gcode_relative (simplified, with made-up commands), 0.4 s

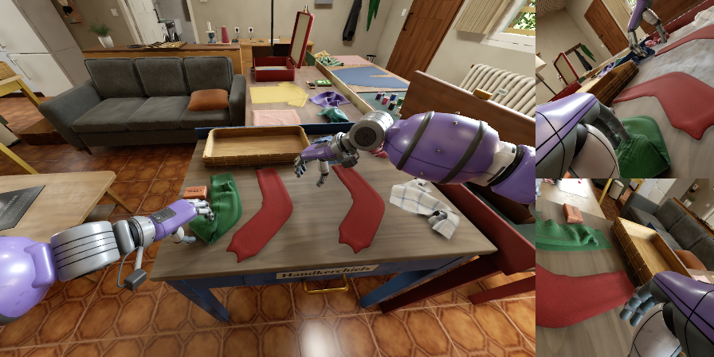R 562 -169 877, 0 0 -100, 70 71 0, 53, tips 15 13 124, 21 80 125, 4 81 125, -13 80 122. L 438 150 840, 24 -19 -95, -74 60 -31, 52, tips 15 -13 124, 21 -80 125, 4 -81 125, -12 -81 122. Base. Head -5 45. Camera 181 -7 1267, 70 -6 -71, -9 -100 0

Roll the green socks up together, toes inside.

T1 G91 G1 X0.0 Y0.0 Z0.0 A0.0 B0.0 C0.0 S52.5
T2 G91 G1 X0.1 Y-0.3 Z-10.0 A-0.2 B0.1 C0.0 S52.2
